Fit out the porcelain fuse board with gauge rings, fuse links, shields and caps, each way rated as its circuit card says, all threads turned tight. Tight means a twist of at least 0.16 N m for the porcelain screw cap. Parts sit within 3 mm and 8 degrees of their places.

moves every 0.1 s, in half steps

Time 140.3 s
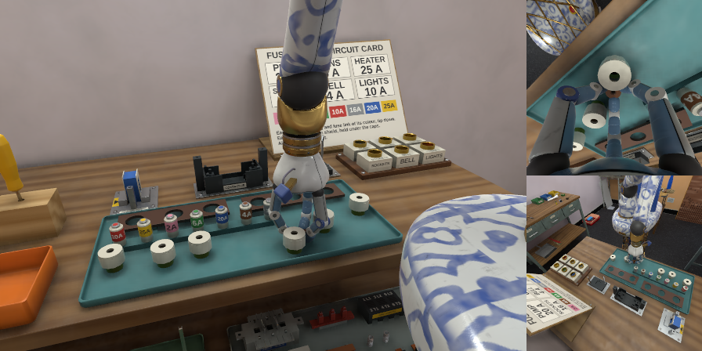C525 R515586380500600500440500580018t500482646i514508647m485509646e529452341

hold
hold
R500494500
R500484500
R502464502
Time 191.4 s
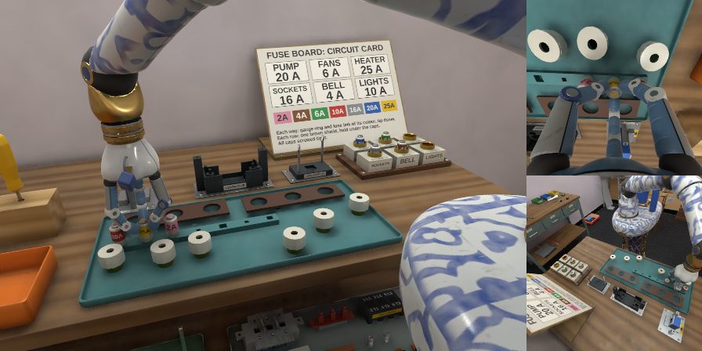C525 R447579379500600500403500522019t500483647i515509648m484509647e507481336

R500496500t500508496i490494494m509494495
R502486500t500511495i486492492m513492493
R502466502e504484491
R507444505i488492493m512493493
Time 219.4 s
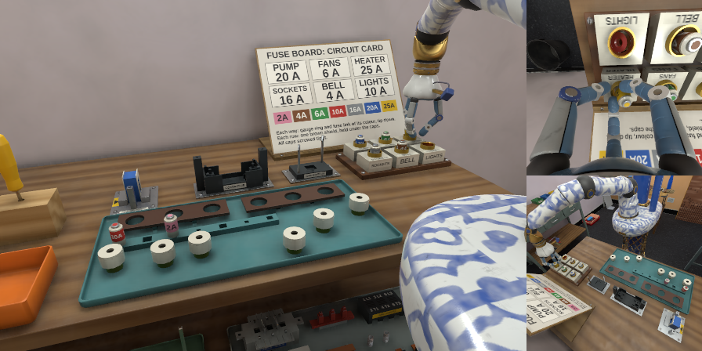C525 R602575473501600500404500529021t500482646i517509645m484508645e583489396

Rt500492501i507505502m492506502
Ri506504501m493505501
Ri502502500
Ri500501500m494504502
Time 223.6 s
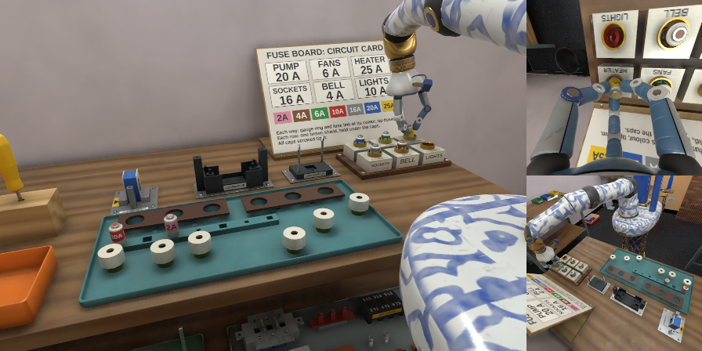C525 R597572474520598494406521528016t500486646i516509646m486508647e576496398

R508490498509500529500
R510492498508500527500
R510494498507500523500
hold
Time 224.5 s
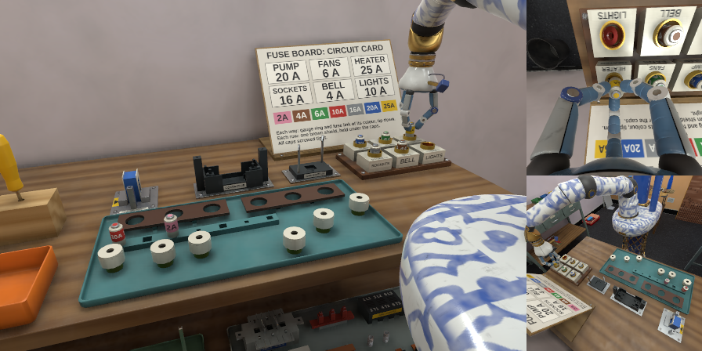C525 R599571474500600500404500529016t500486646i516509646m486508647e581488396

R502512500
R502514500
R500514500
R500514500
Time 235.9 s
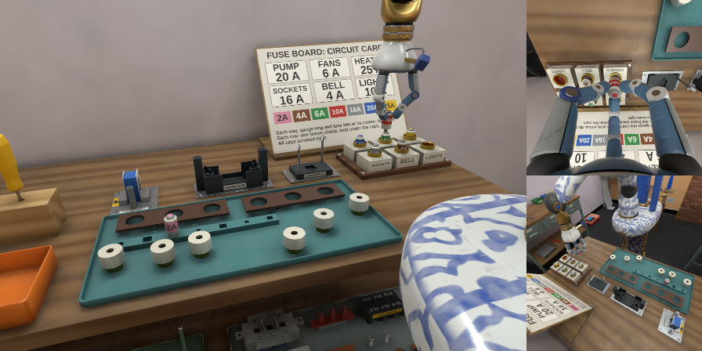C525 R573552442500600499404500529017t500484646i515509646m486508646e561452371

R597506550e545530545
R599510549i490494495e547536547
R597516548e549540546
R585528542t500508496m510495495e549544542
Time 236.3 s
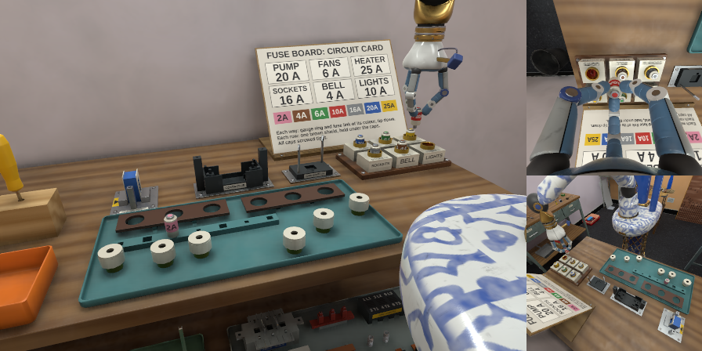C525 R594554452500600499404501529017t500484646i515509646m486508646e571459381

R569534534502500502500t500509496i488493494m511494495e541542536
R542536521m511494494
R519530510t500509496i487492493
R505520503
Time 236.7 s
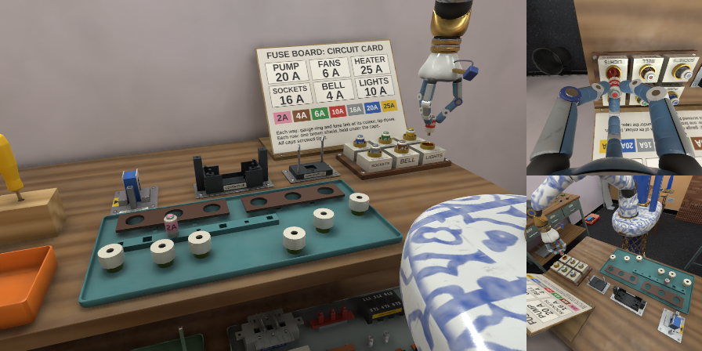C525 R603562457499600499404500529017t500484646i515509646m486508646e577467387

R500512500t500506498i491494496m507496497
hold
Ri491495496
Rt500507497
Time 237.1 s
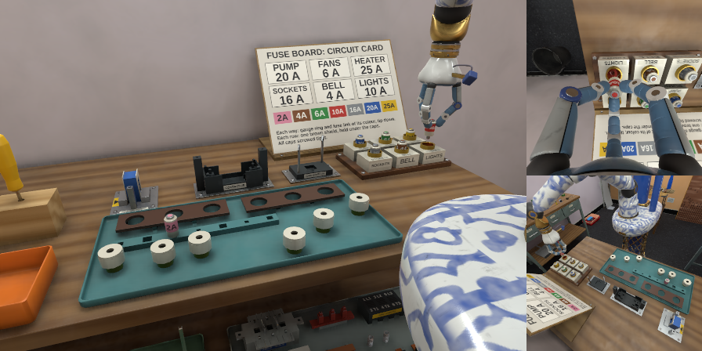C525 R603563457500600500404500529017t500484647i515508647m485508646e577467387

hold
hold
R502518498
R503536495
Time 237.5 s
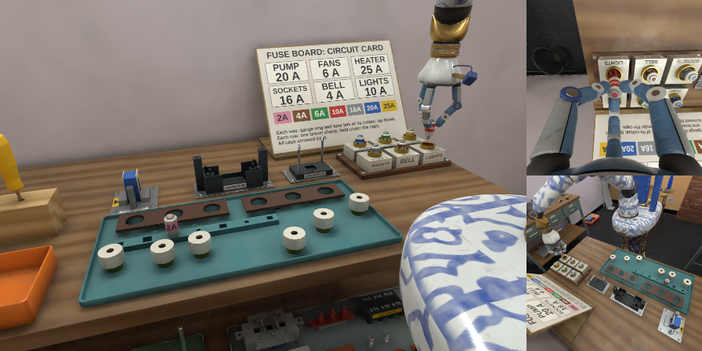C525 R604564457500600500404500529017t500484647i515509647m485508646e577468387

R502542498
R500538500
R500530500
R500522500
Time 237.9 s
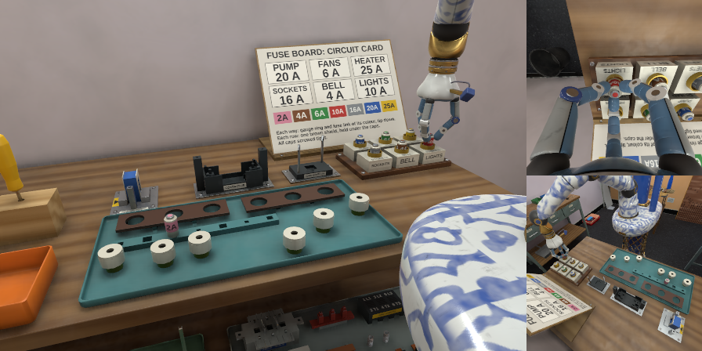C525 R604572456500600500404500529017t500485646i515508647m485508647e578471389

R500512498m509496495
hold
R498502500i490495495m510496495
hold
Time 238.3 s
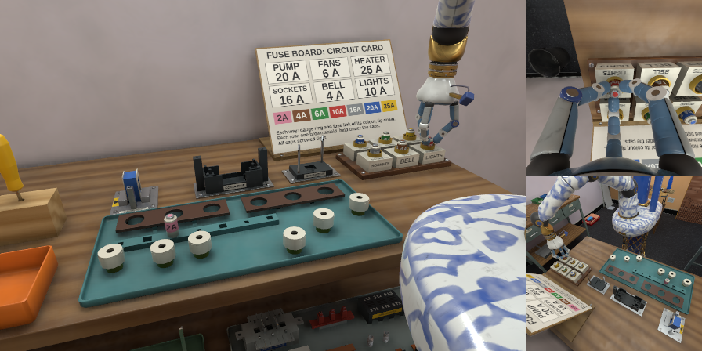C525 R604574456500600500404500529017t500485646i515508646m485508646e578472389

Rt500504498i493497496m507497497
Rt500501499i498499499m502499499
Rt500499500i501500500m499500500
Rt500499500i501501500m499501500
Rt500498500i502501500m498501500
Rt500498500i502502500m498502500
Rt500496500i503502500m497502500
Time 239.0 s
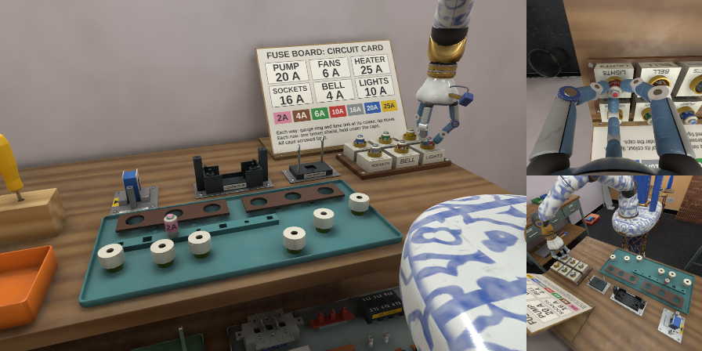C525 R604574456500600500404500529022t500482646i517509646m482509646e577472389

Rt500496500
Rm499501500
Rt500498500
Rm500501500
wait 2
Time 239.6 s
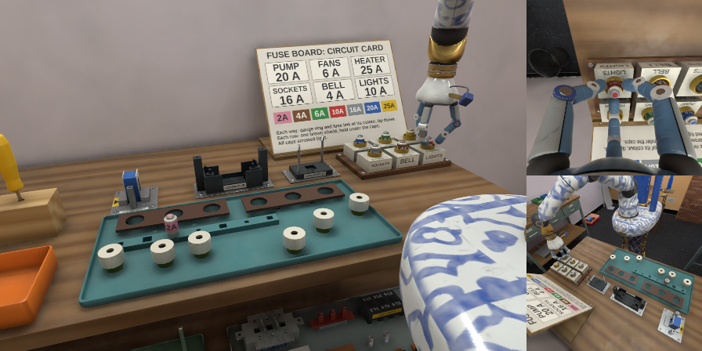C525 R604574456500600500404500529028t500478646i520511646m481511646e577472389

R500478498500506500500
R495456495500512500500t500496500i503502500m497502500
R472446486500522500500t500491500i507505500m492504500
R447450475500532498500t500486500i512507500m488507500
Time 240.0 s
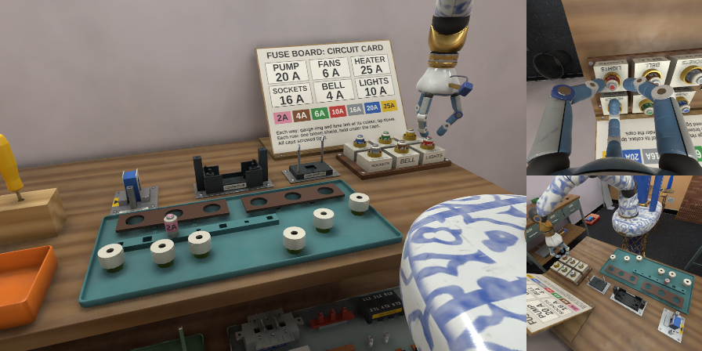C525 R602567455500600500407500537034t500475646i522512646m478512646e575467387

R422460464498536498500t500483500i515509500m485509500e438458461
R406472456498532500500t500482500i516510500m484510500e433462456
R399482451498528500500t500484500i515509500m486509500
R396488450498524500500i510506500
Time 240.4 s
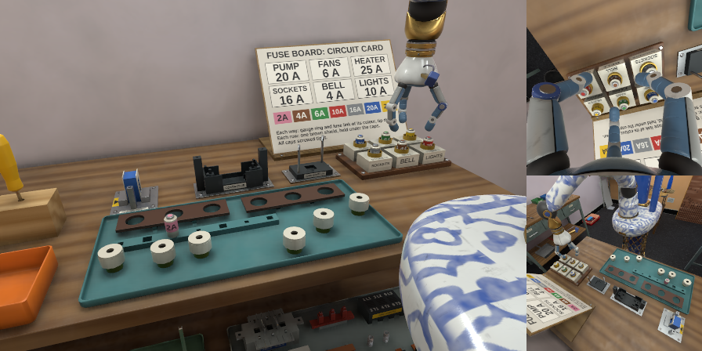C525 R583561447500600501418500558075t500454646i539523647m461523647e562459377

R396494450498522500500
R396498450498522500500
R396500450498524498500m499500500e440488454
R396500450498526498500m499500500e440492454
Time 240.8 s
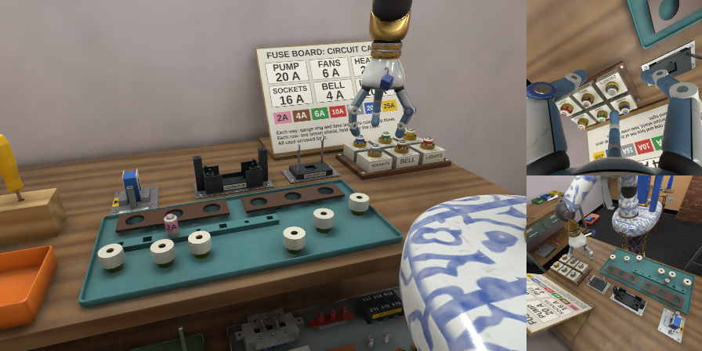C525 R564560438500600501428499569085t500449646i544526647m457526646e551454367

R396502450498524500500e447494455
R397502452498522500500
R396504450498522500500
R399506451498522500500
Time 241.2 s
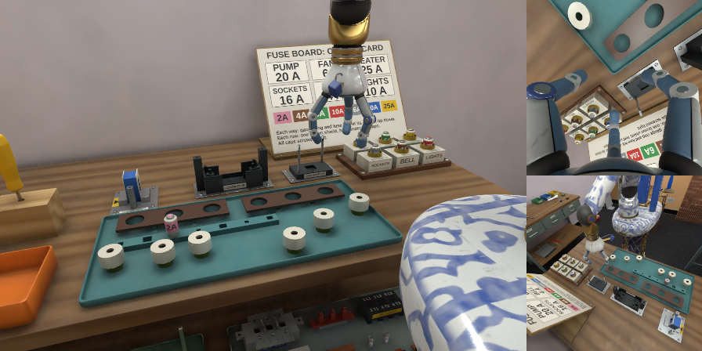C525 R539560427500600500443500582086t500449646i544526647m456525646e540453358

R399514451498526500500
R401522453498530500500e448518462
R415534458500534500500e448526469
R433540468500534500500e456530479
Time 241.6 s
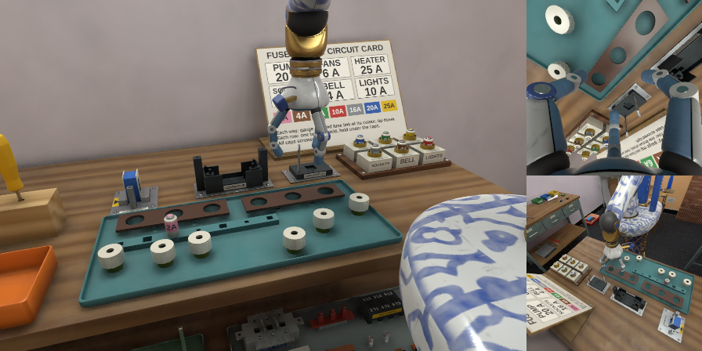C525 R519565417500600500462500592086t500449646i544526647m456525646e530456350

R463540482500528500500e470528493
R484534493500518500500
R498522498
R500510500500502502500
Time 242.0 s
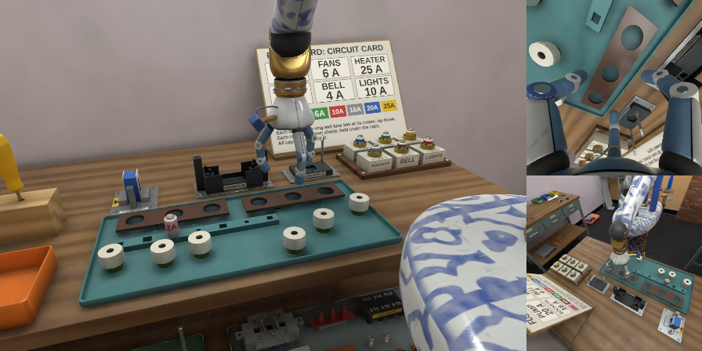C525 R514572415501600500475500597086t500449646i544526647m456525646e525461349

hold
hold
R500500500
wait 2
R500520502
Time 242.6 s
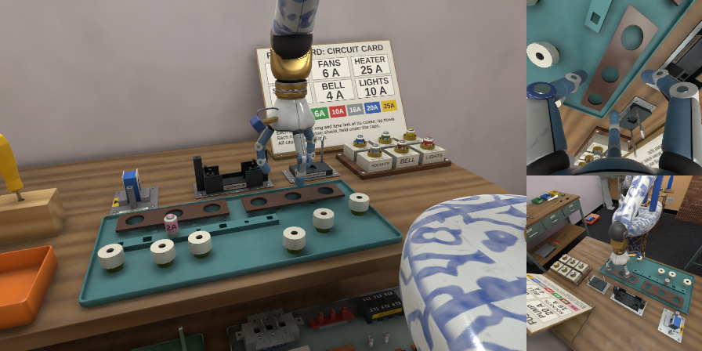C525 R514572415500600500475500597086t500449646i544526647m456525646e525461350

R501540504
R501550506
R500544502
R500534500
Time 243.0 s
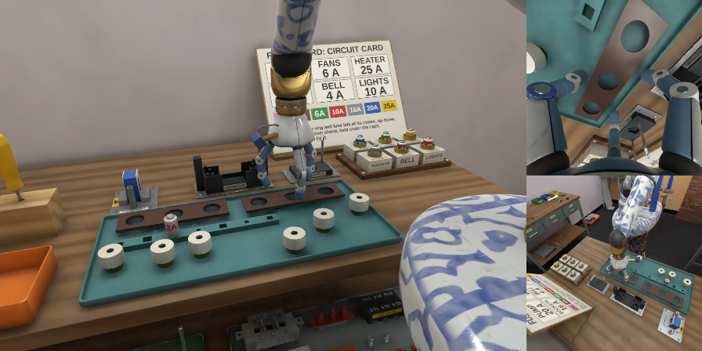C525 R514580416500600500475500597086t500449646i544526647m456525646e523466353

R500522500t500502500i498499500m501499500
R502512500t500504500i495497500m505497500
R502506498t500502500i498499500m501499500
R501506496t500503500i496498500m504497500
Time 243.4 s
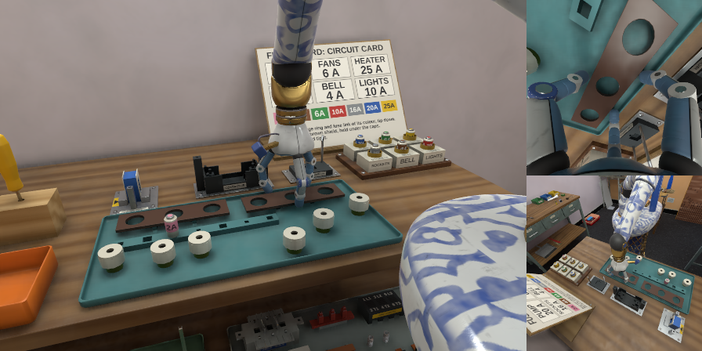C525 R514585416500600500475500597081t500451646i542524647m458524646e523467354

R500508498t500499500i501501500m499501500
R500506500
Rt500499500
hold
Rt500503500i498498500m502498500
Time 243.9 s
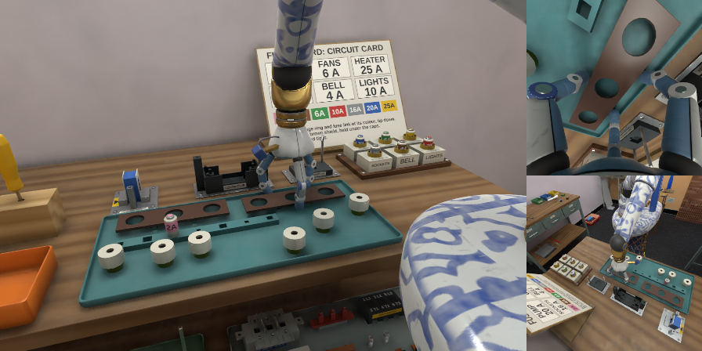C525 R514586415500600500475500597081t500451646i542525647m458525646e523468355

Rt500505500i496497500m504497500
Rt500505500
Rt500500501i496497500m504498500
Rt500499500i496497500m499500500
Ri496497500m499500500
Rt500502500i499499500m502499500
Rt500507499i495497499m507496499
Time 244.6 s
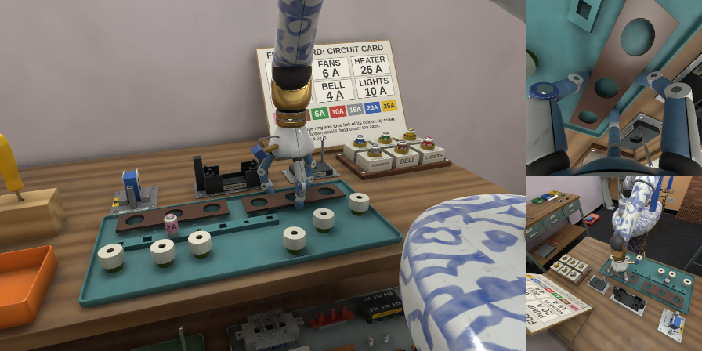C525 R514586415500600500475500597075t500452647i537522647m461523647e523468355

Rt500510499i491494498m512493498
Rt500511498i489493497
Rt500512498i489492497m509493498
Rt500513498i492492498
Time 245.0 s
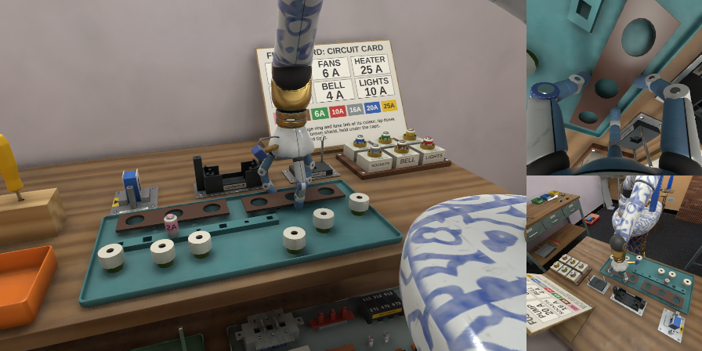C525 R514586415500600500475500597066t500454646i532521646m468521646e523468355

Rt500511498i492493498m508493498
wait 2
R500494500
R500488500
R502470500
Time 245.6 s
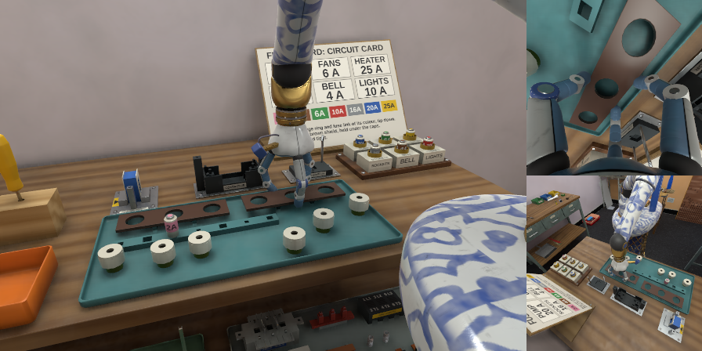C525 R514585415500600500475500597065t500454646i531522646m468521646e523467354

R505448503
R515424511i494492498e516466482
R525412521e524462486
R541416538e530468504
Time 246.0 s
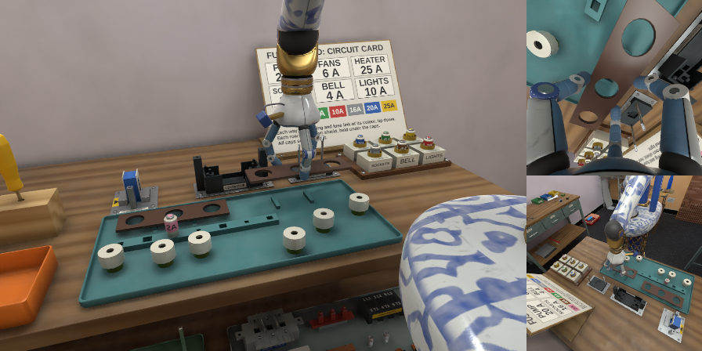C525 R518568418500600501475499597065t500454646i531521646m469521646e527460351

R559430552e533478521
R572454564500500500500i495491498m505492498
R577474569504500501500
R581488570506500501500
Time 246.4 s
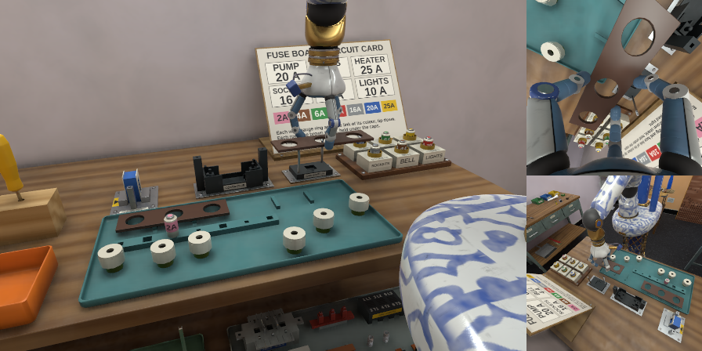C525 R533560431499600502475498597065t500454646i532521646m469521646e534457357

R584496571506500501500
R582498572507500503500
R582498572507500503500e536520551
R582500572507500503500e536524549
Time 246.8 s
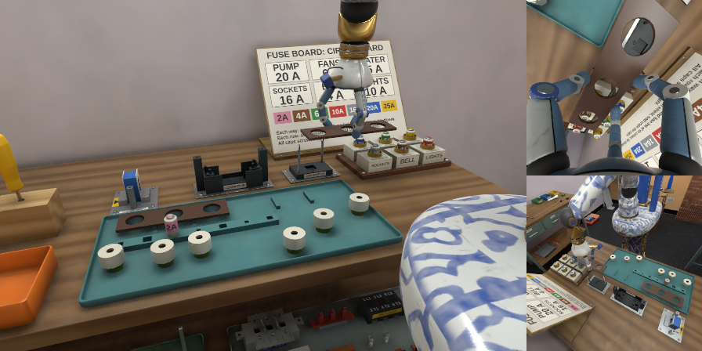C525 R550560446498600506475494597065t500453646i532520646m469521646e542460368

R582502572506500501500
R582506572508502500500
R584510571509502502500
R581520570509500502500m504492499
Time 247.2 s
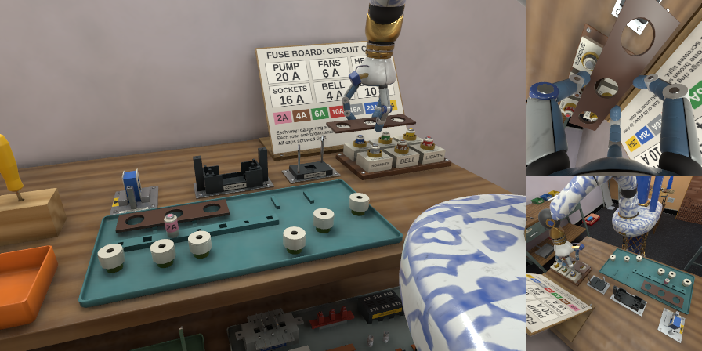C525 R568561461497599510476490596065t500453646i532520646m469521646e552467379

R577530567507500503500
R564542555
R546550541i493494498m507494498
R524546523
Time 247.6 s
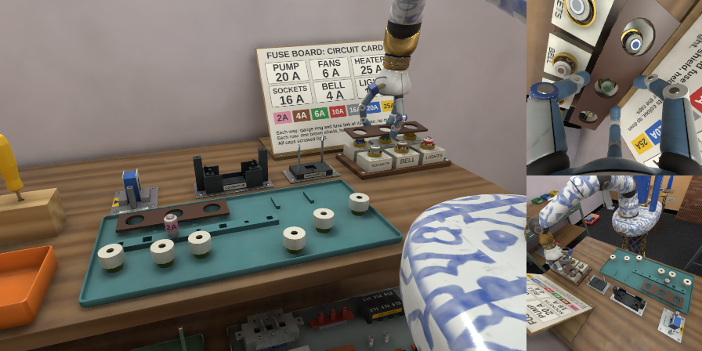C525 R580571471496599511475488596065t500453646i531521646m469521646e562478389

R508534510
R500520502
R500512498502500500500
hold
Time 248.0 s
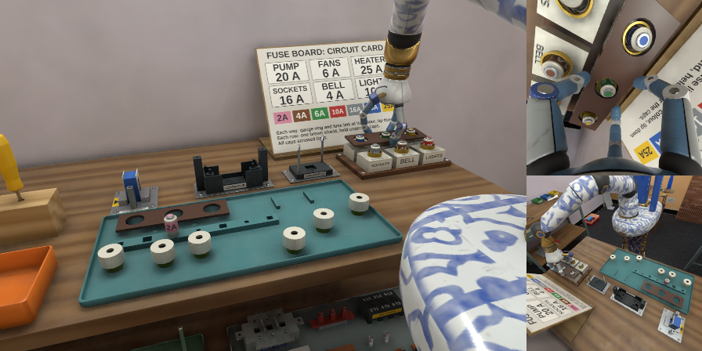C525 R580575472497599512476488596065t500454646i531521645m469521646e564481391

hold
Ri495492499m505493499
hold
hold
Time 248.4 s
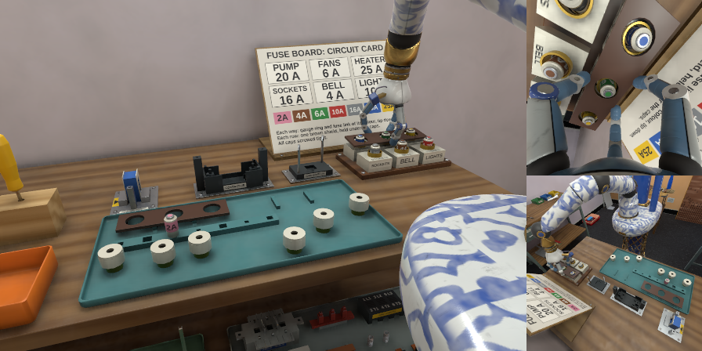C525 R580575472497599512475487596065t500454646i531521646m469521646e563481391

R500496500i494493498m506493498
R498494502
R498498502
R500504500
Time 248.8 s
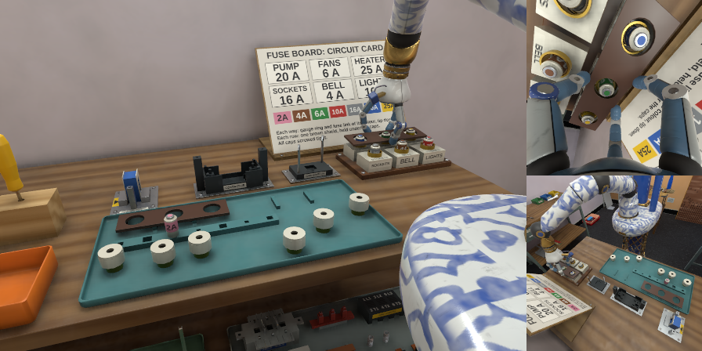C525 R580575472497599512475487596064t500454646i531521646m469521646e563481391

R500506502
hold
R499502504496500499500
R500504502491500498500
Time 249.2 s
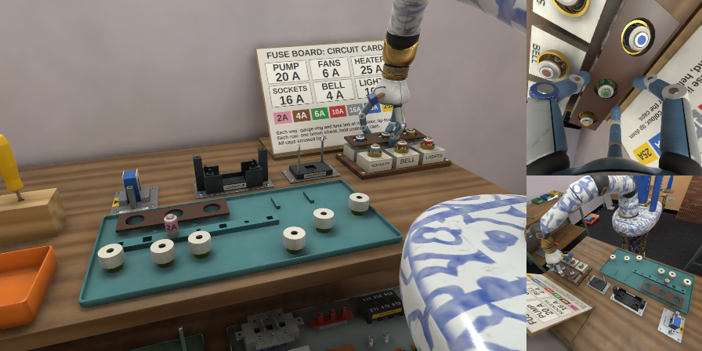C525 R580575473497599511475488596064t500454646i531521646m470521646e564483392

R501508504489500496500
R500508502489500496500
R500508502489500496500
R500506502489500498500
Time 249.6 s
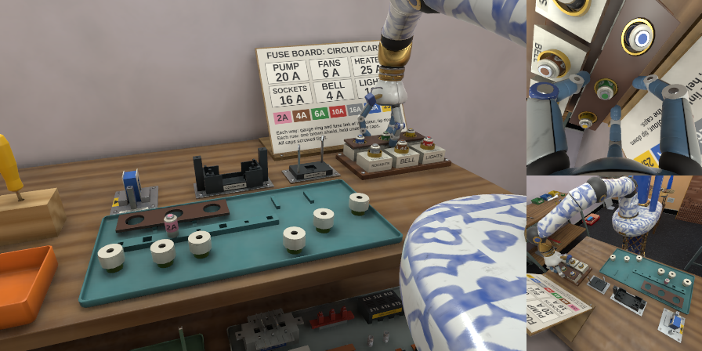C525 R580577473499600503475497597064t500453646i530521646m470521646e566489394

R502504502494500499500
hold
hold
R500500498t500509499i496495499m504495499
Rt500503500i499498500m501498500
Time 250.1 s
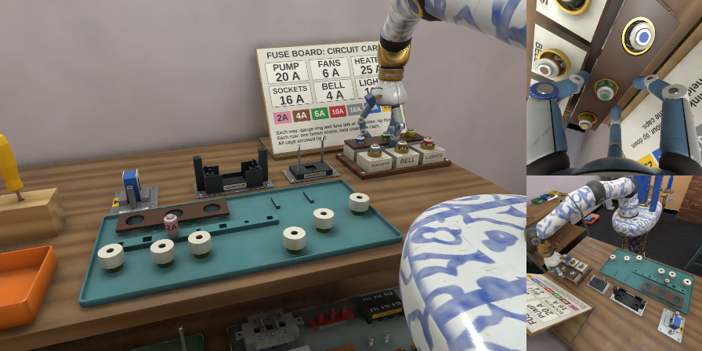C525 R580578473500600500475500597064t500453646i530521646m470521646e567492395

R500498498t500499500i501500500m499500500
Rt500499500i501501500m499501500
Rt500498500i502501500m498501500
Rt500498500i502501500m498501500
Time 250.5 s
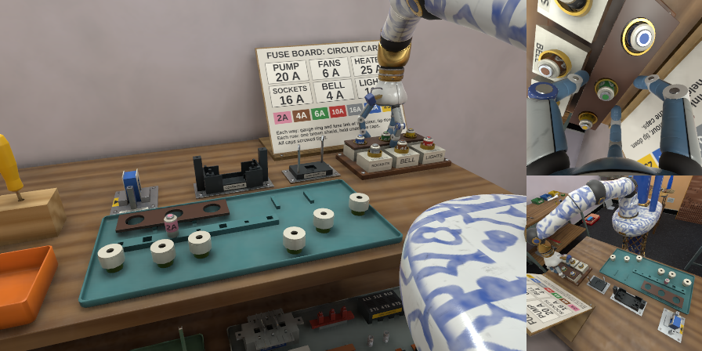C525 R580578473500600500475500597068t500451646i532522646m468522646e567491395

Rt500495500i507503500m493503500
Ri509503500m490503500
Rt500498500i509503501
hold
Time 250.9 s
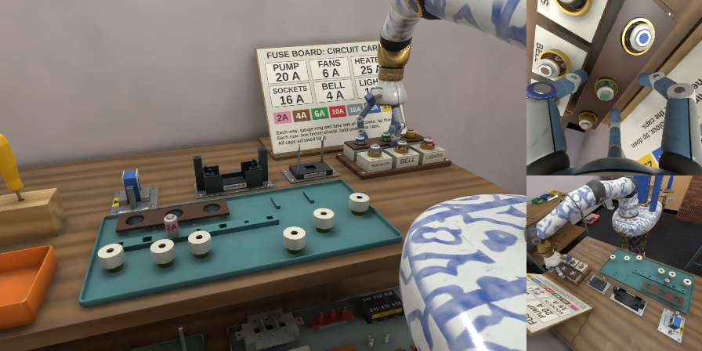C525 R580578473500600500475500597080t500449646i540525646m460525646e567491395

R502496498i503500500
R500478498t500498500m498500501
R495456495t500496500i502500500m497500501
R474438483t500499500e471458480
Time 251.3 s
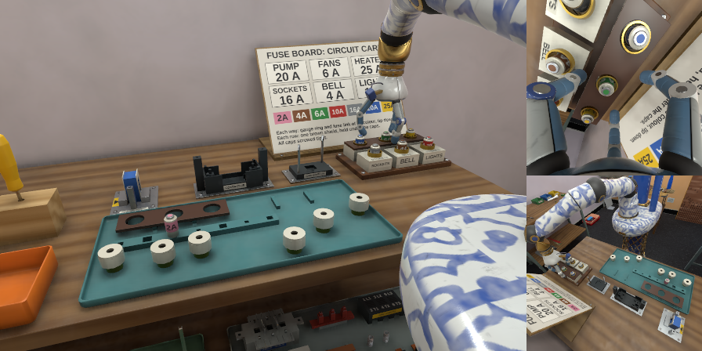C525 R579574472500600500475499597085t500447646i542525646m457525647e566488394

R448432469t500501500m499500500
R424444456498500498500t500503500
R412460448t500502500
R407478443
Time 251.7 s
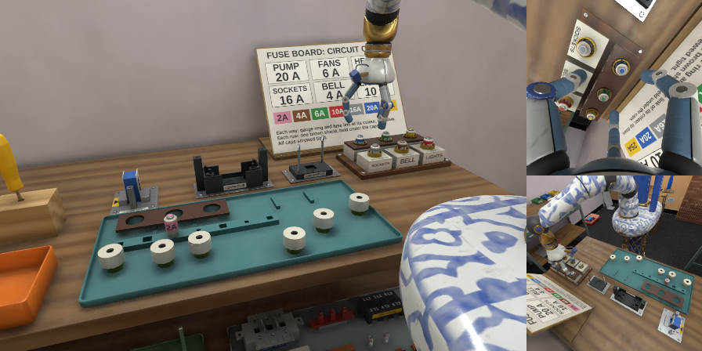C525 R566562464500600501475499597086t500449646i544525647m456525647e555476386

R405486442
R405492442e440470450
R403496444e442478452
R405500443e448482452
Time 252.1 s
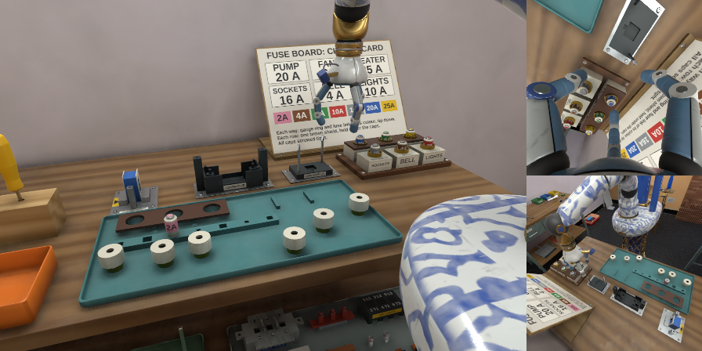C525 R549560454500600501475499597086t500449646i544525647m456525647e542469376

R405500443e455484453
R407500443e456488452
R405500443e459492454
R405500443e461494455
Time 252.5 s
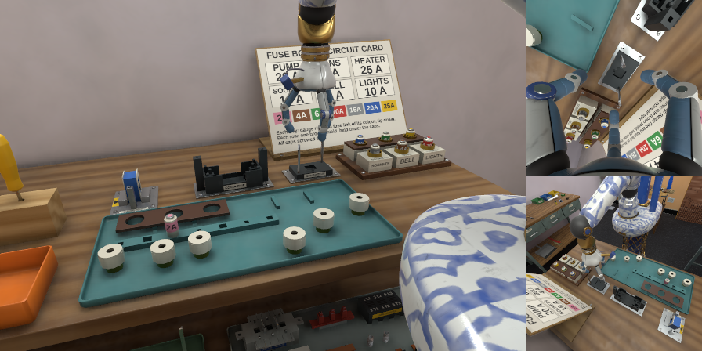C525 R526560441500600501476499597086t500449646i544525647m456525647e533466365

R407498443e464496457
R407498443e464500457
R407500443
R408500445
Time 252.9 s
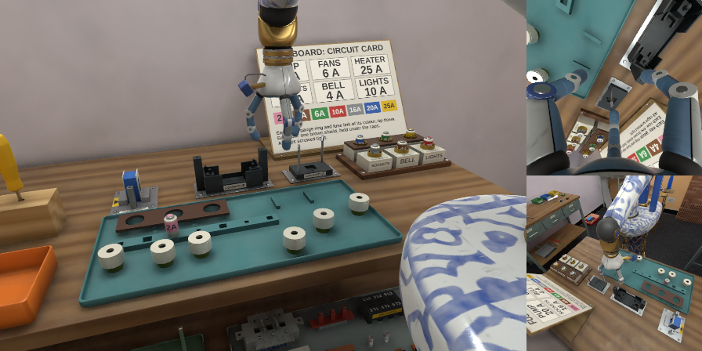C525 R506560429500600501476499597086t500449646i544525647m456525647e525466356

R408500445
R408500445
R407502443498500498500
R408504445e466528469
